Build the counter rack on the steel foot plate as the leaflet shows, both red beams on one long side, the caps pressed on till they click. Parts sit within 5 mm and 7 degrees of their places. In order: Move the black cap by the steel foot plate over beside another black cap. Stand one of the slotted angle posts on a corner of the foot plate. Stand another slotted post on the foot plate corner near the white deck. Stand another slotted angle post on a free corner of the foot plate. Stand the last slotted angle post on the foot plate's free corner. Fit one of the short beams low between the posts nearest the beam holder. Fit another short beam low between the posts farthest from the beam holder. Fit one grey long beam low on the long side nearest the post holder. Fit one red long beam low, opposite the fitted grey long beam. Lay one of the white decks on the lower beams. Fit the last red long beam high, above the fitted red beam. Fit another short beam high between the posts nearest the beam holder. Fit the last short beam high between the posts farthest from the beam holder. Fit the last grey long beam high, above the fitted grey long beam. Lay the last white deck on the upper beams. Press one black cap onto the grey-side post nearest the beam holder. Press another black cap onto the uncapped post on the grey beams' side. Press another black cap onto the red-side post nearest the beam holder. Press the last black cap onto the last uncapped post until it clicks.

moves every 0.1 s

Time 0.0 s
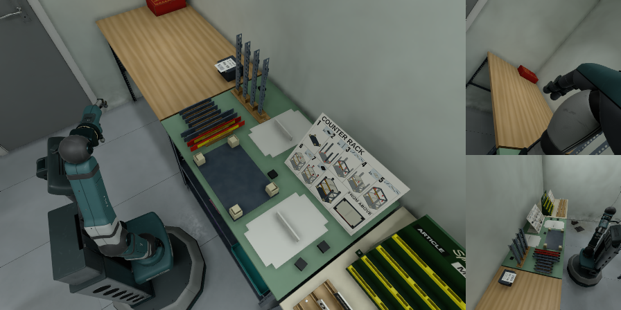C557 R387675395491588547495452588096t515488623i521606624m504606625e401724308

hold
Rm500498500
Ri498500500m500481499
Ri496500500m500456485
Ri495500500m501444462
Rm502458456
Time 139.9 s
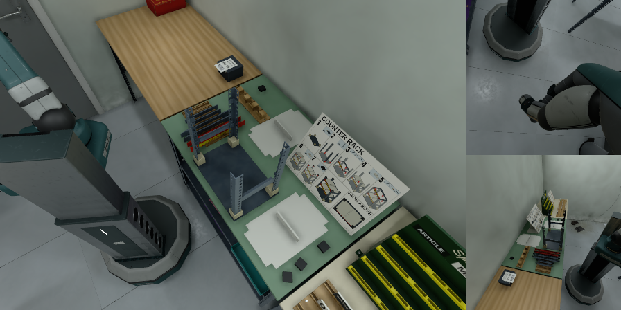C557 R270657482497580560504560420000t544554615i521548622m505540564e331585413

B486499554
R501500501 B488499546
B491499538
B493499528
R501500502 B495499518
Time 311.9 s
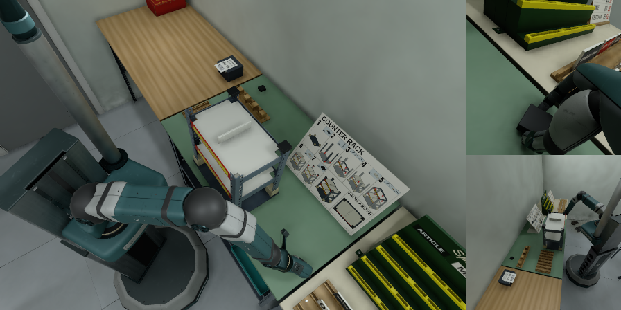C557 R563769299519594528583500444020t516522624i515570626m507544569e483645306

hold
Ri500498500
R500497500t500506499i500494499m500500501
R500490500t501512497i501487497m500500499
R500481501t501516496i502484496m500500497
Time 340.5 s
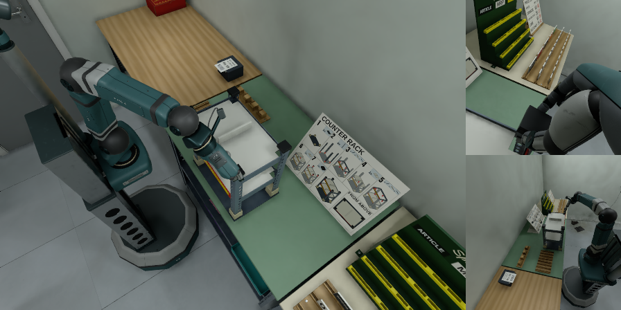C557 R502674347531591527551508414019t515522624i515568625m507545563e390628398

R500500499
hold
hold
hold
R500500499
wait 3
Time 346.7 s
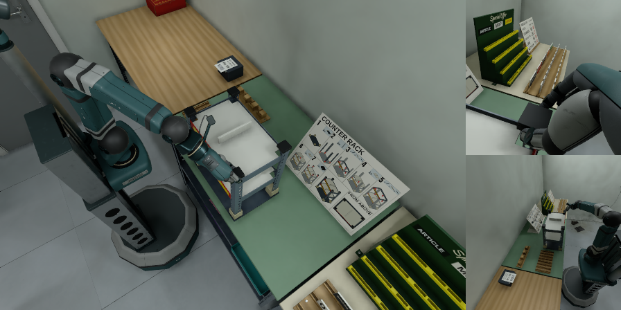C557 R501683349548585521549493413017t519524624i515568625m507545563e382627402

R501498498t500521494i503478493
R501495498t500501500i500499500
R500497497t501498500i500502500
R498497498t502497500i501504500
R499493499t500492500i500510500m500499503
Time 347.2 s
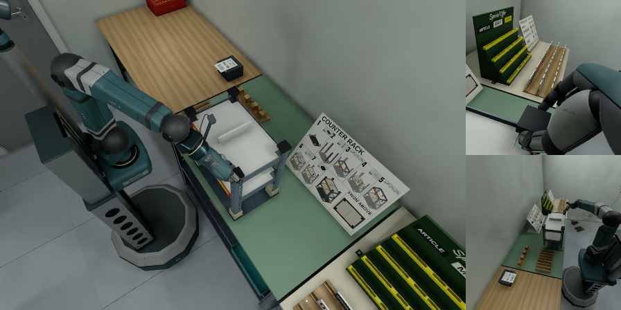C557 R501681349547586521549495413023t519520624i515571625m507545563e382627402

R500487499t498490500i501512500m500498507
R499476500t497492500i500508500m500498507
R498465501t497498500m499499507
R493457503m499501505
R486455505
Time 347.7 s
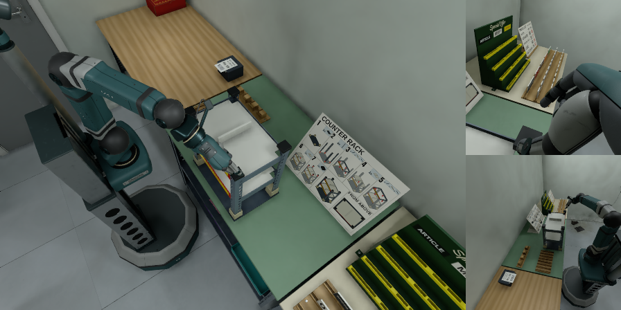C557 R499665349547586521549495413034t516513624i515580625m506543572e380627403

R482458508m500501502
R482464509500500500500
R487475507
R492485505
R497493503
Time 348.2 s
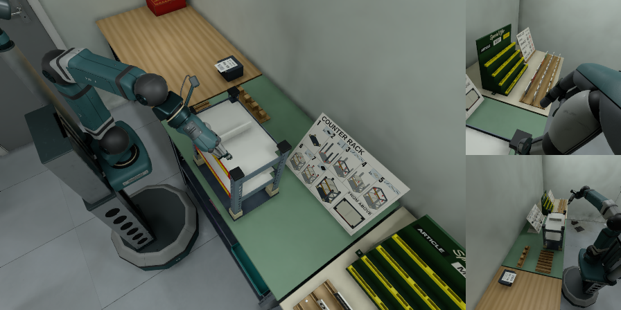C557 R492650353547586521548495413034t516513624i515580625m506544574e374628406

hold
hold
hold
hold
hold
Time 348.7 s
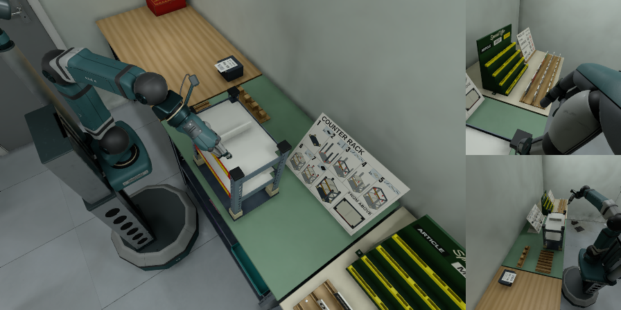C557 R492650353547586521549495413034t516513624i515580625m506544574e374628406

hold
hold
hold
hold
hold
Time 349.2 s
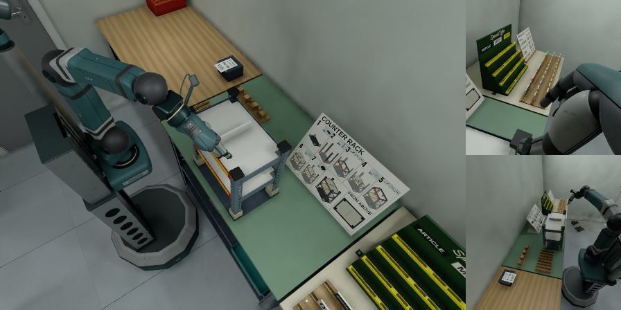C557 R492650353547586521549495413034t516513624i515580625m506544574e374628406

done
